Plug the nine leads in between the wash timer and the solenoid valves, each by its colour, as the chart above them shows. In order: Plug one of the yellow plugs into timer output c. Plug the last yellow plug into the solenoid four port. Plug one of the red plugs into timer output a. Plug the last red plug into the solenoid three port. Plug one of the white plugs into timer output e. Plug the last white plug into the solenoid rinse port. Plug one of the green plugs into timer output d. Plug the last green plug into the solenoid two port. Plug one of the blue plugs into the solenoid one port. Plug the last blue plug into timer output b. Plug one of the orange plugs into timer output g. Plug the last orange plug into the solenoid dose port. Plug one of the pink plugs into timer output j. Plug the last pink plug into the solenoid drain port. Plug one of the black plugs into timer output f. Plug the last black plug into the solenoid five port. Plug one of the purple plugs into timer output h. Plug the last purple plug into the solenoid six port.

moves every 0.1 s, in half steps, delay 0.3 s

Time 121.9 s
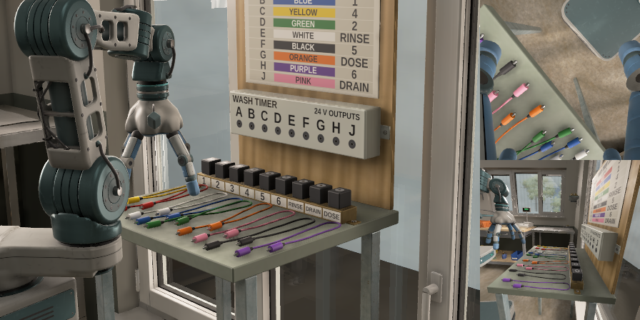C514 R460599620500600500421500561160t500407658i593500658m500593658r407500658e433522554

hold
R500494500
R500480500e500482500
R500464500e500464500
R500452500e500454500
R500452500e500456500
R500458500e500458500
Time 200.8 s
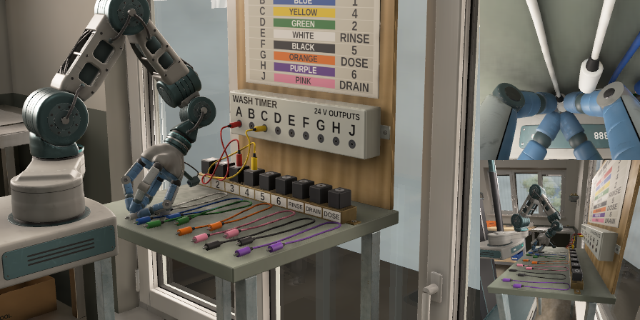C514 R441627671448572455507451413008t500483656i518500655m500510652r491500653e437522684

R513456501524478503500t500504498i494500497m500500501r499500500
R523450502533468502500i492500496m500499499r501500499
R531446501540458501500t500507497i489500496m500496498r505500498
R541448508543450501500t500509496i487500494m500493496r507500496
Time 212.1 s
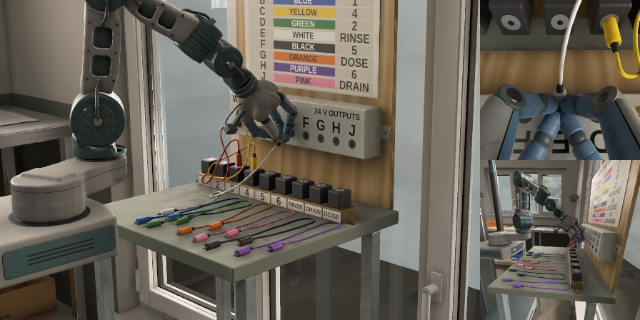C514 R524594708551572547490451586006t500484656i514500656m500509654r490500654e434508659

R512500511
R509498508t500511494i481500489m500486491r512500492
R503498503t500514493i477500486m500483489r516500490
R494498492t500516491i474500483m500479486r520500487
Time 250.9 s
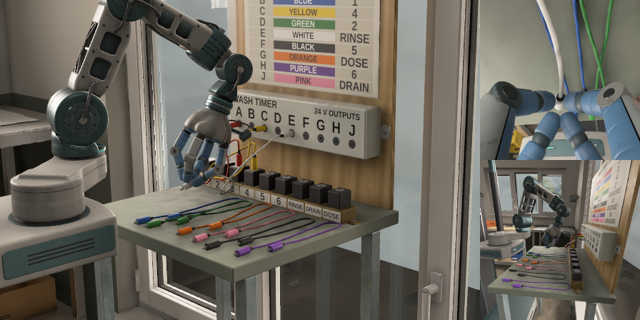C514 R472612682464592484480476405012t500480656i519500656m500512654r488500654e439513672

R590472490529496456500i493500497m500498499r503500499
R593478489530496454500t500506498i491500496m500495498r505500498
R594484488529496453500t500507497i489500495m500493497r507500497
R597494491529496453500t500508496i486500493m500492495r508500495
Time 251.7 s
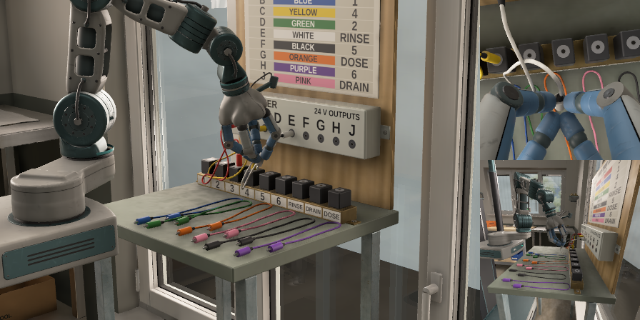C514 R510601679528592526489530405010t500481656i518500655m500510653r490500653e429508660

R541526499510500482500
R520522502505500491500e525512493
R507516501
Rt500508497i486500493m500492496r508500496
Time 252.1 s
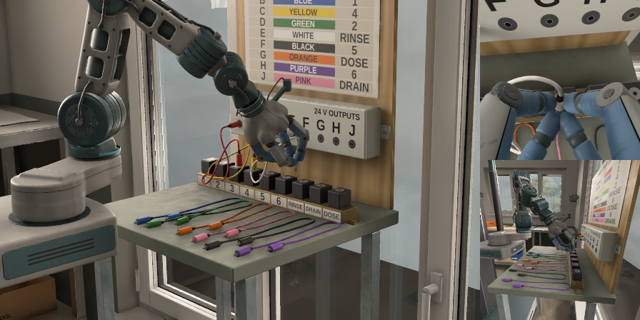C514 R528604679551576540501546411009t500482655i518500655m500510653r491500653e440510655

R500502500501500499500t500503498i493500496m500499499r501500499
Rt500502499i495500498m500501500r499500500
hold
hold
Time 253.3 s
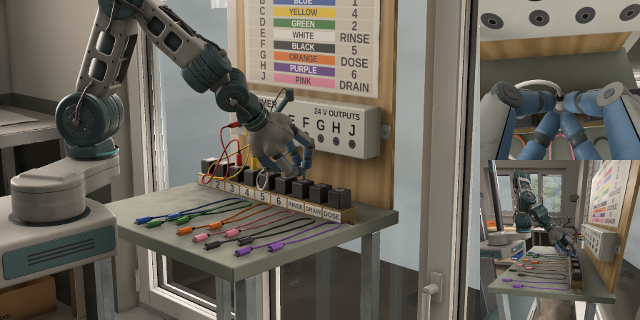C514 R531608679554573542503549413011t500481656i518500656m500511654r489500654e445512654

R500504500
R500504500
R500504500
R500504500t500507497i489500495m500494496r506500496
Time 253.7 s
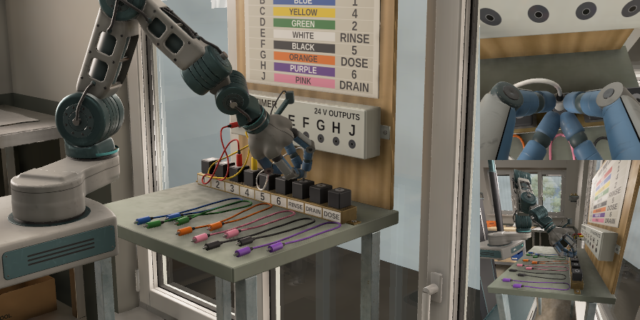C514 R531609679554573542503549413011t500481656i518500656m500511654r489500654e446512654

R500504500t500509496i487500494m500491495r509500495
Rt500511495i484500492m500489494r511500494
Rt500512494i482500490m500487492r513500492
Rt500513493i480500489m500485491r515500491
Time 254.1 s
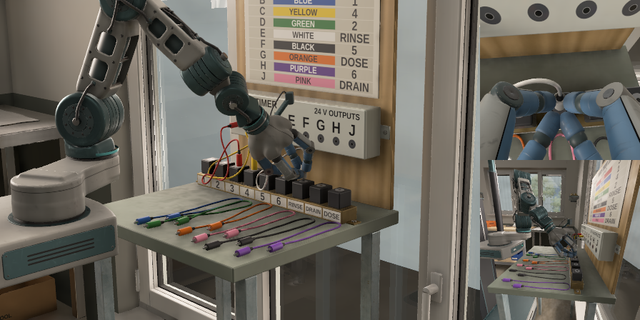C514 R531609679554573542503549413010t500481656i518500655m500511654r490500653e446513653

Rt500514493i479500488m500484490r515500490
Rr515500490
R500506500
R500508500
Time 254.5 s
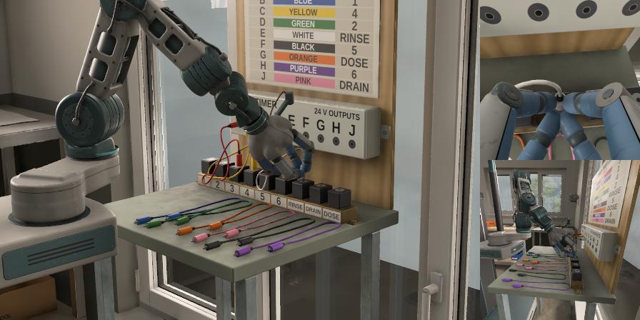C514 R531609679554573542503549413008t500482655i517500655m500509653r491500653e446513653

R500508500
R500508500
hold
hold
R500510500
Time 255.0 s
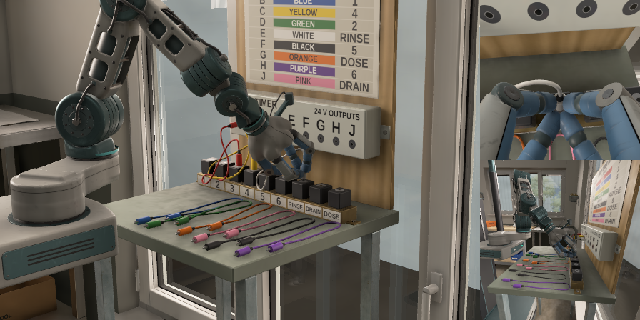C514 R531610679554572542503549413008t500482655i517500655m500509653r491500653e446513653

R500514500
R500516500
R500518500
R500518500
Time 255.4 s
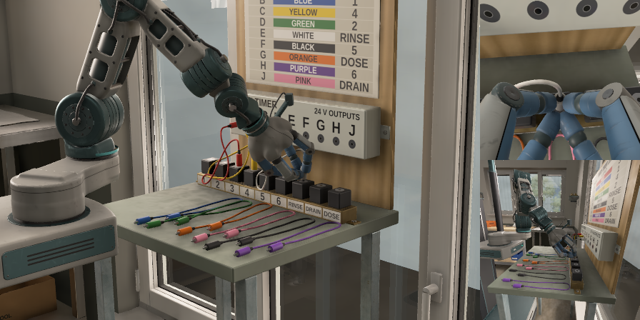C514 R531610679555572543503549413008t500482655i517500655m500509653r491500653e447513653

hold
hold
hold
R501500501500500500500
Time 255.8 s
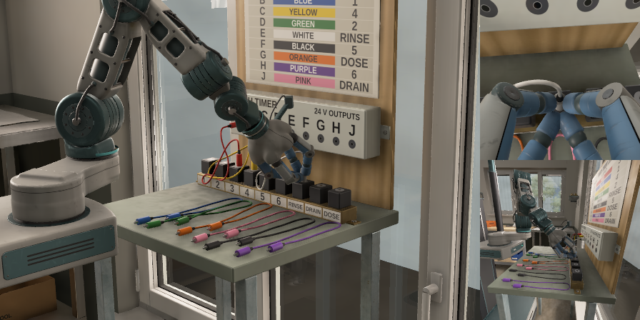C514 R530611679555572543503549413008t500482655i517500655m500509653r491500653e448513653

hold
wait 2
R500500500
hold
hold
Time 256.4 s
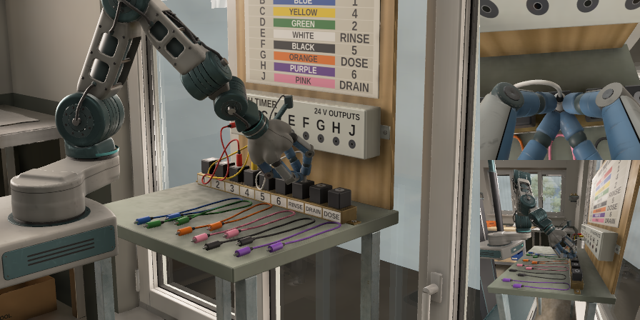C514 R530611679555572543504549413008t500482655i517500655m500509653r491500653e447513653

Rm500485490r514500490
Rt500513494m500487491r513500491
R500506500499500501500t500508496i486500493m500494495r506500495
R500510500t500501500i498500499m500507501r493500502
Rt500495502i505500502m500515505r485500505
Rt500495502i506500502m500514505r485500505
R500504500t500495502i506500502
R497500497t500497501m500511504r488500504
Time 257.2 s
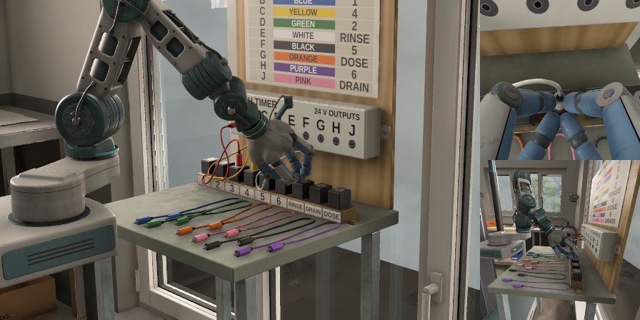C514 R530612678555572542504549413015t500480656i519500656m500514654r486500654e448513653

R490494493t500499500i502500501m500512505r488500505
R479484487499500504500t500501499i499500500
R466466481493500507500m500502501
R448454474484500515500t500501500m500498499r501500500
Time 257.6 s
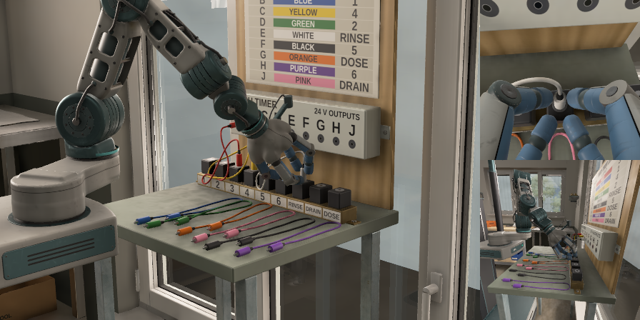C514 R530611678554572542503549413027t500476658i524500658m500521656r481500655e447513653

R423454472472498528500m500497499r504500499
R405462468460496542500m500497499
R395478467452496551500r503500499
R388496469448496558500
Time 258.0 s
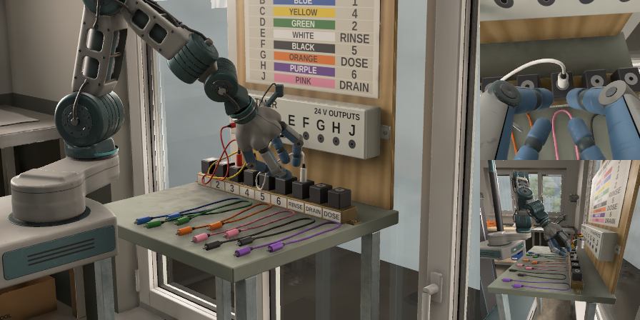C514 R521604674548580536500542409030t500477657i523500658m500526658r473500659e437510655

R387512471447496560500m500499500
R390524473447496560500
R392538476448496561500
R400550480449496559500
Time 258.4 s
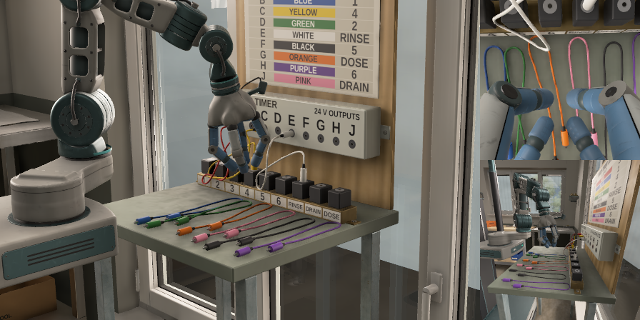C514 R498602666515599507494508400028t500477658i523500657m500524658r477500658e423508661

R417558485452494556500
R436558488459496549500
R457550491469498537500
R474534496481498524500
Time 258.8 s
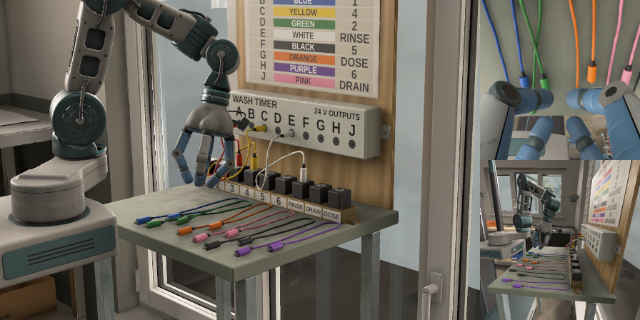C514 R475610660475593472502471404027t500477658i523500657m500523658r477500658e431510667

R489516498491498510500
hold
hold
R500502500499500501500
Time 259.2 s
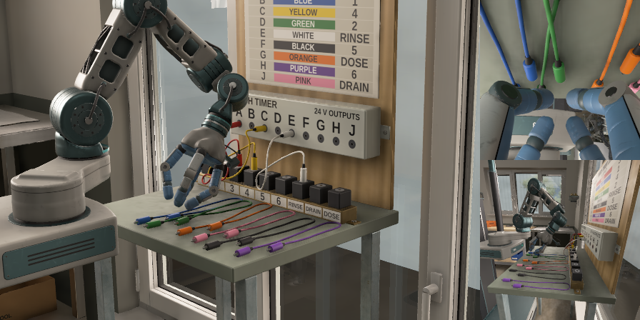C514 R467618658456577455512455412027t500477658i523500657m500523658r477500658e448518677

R501508501496498504500
R503516503492496509500
R503522505489496512500
R505524507489498512500
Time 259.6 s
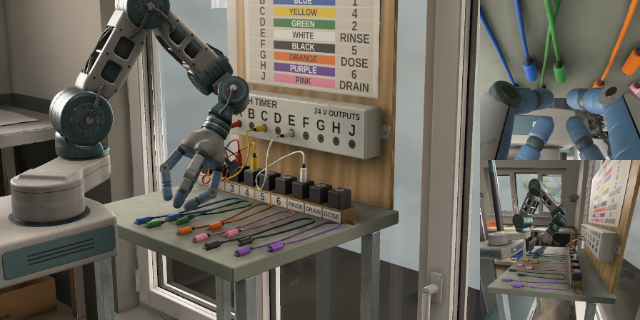C514 R467619658455576453513454412027t500477658i523500657m500523658r477500658e449519678

R506522505491500510500
R506518503492500509500
R506512500495500506500
R505506497496500502500
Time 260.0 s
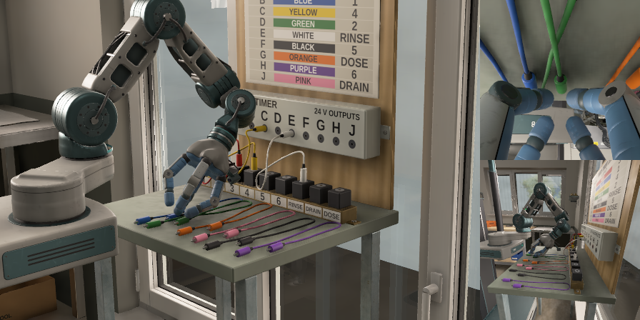C514 R467623659450569447519449416027t500477658i523500657m500523658r477500658e456524683

R507502495
R510502495500500500500
R508502497
R508504500
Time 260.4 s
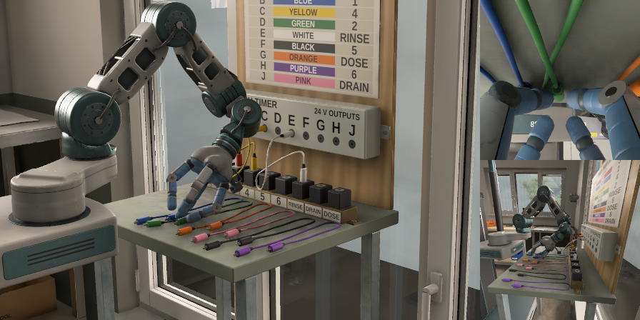C514 R468625658448564444520446418027t500477658i523500657m500523658r477500658e462529685

R507506501
R506510503499500501500
R503512503
R503512503500500500500
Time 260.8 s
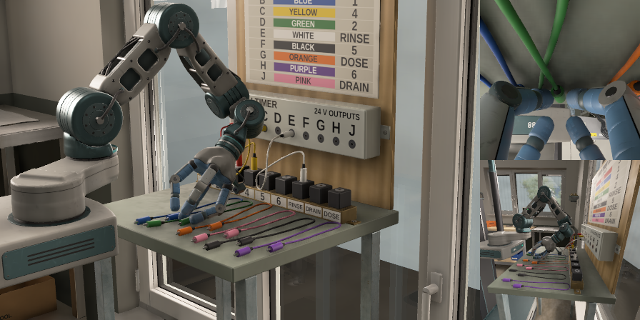C514 R470626658448564444521446418027t500477658i523500657m500523658r477500658e463530685

R501510501i502500501
Rt500497501
Ri504500502
Rt500495502
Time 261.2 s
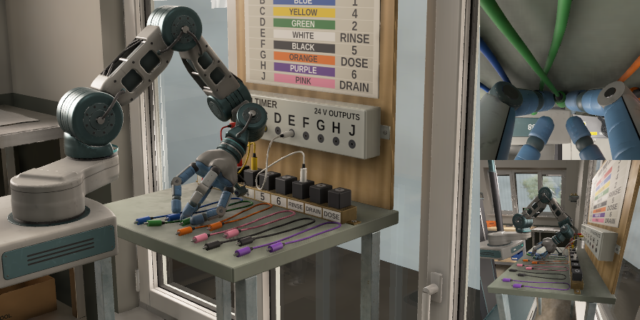C514 R470627659447564444521446418024t500480656i520500656m500523658r477500658e465531686

Ri505500502
Rt500502502i503500502m500495500r505500500
Rt500502501i503500501
Rt500503501m500495500r505500500
Rt500502499i499500500m500496498r504500498
